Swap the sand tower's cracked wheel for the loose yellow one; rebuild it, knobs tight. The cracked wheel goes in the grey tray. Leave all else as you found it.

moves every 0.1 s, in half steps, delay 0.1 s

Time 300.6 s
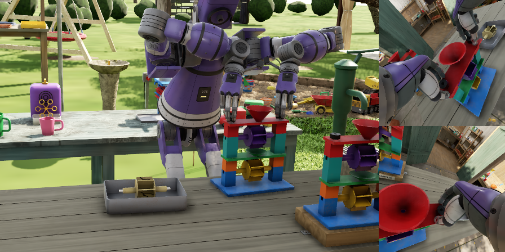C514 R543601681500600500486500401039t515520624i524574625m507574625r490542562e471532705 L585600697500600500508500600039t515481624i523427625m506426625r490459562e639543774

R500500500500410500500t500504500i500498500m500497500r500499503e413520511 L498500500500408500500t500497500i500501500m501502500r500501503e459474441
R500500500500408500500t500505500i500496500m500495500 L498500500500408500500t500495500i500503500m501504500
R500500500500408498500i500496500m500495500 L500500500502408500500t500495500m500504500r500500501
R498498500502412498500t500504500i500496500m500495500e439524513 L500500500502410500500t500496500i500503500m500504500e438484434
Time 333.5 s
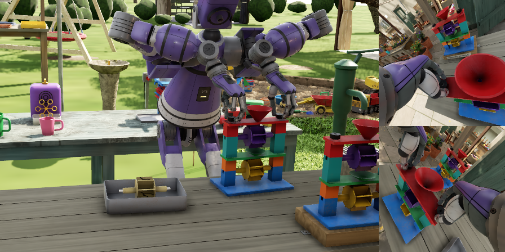C514 R542601681499600500582501443026t516526625i524567625m506568625r490540566e450538709 L584601698500600500415500553024t515474624i524435625m506435625r490460566e619530754

R500500498500464500500i500496500m500496500 L500500500500464500500t501501500i500501500m500506500
R502500500500478500500i500496500m500496500 L500500500500478500500t502493499i499502499m500502499
R500500500500496500500i500496500m500495500e500494502 L498500500500498500500t502485496i499505498m500504497r500500498
R498500500500514500500i500496500m500501500 L498500500500514500500t502484496i499506498r500500497
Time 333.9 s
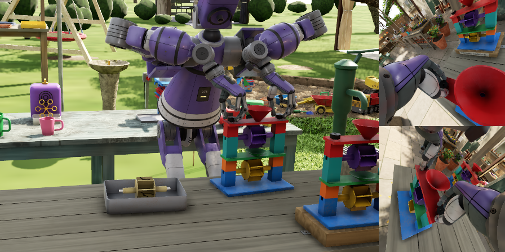C514 R543601681500600500593500463024t515524625i524562625m506563625r490540566e449540709 L584601698500600500405500531021t514474625i524437625m506437626r490460566e616531752

R500500502500532500500t500503500i499500500m500499500 L500500500500532500500m500505497e517492519
R500502502502546500500t500509498i499498499m500497498r500500499 L502500500500548500500i499507498m499506498r500500497
R500500502500560500500t501514497i499495498m500493497r500500497 L502500500500564500500r500500497
R500500500500572500500t502511497e526494492 L502500500500574500500
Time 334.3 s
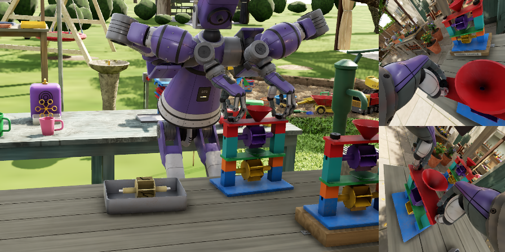C514 R542601681500600500581500441021t514526624i524562625m506564625r490540565e451535709 L584601698500600500417500555020t515472624i524437625m506437625r490460562e622531757

R500500500500582500500t502511497i499493498m500492497r500500497 L502500500500584500500t500484496i499508498m500506498r500500497e558512558
R500500500500588500500t502513497m500491497r500500497 L500500500500590500500t500482495i499509498
R502500500500590500500t502515496i498492497r500500497 L502500502500594500500t500481494i499510497m500507497r500499497
R502500500500590500500t502516496m499490496r500500497 L502500502500592500500e551530561
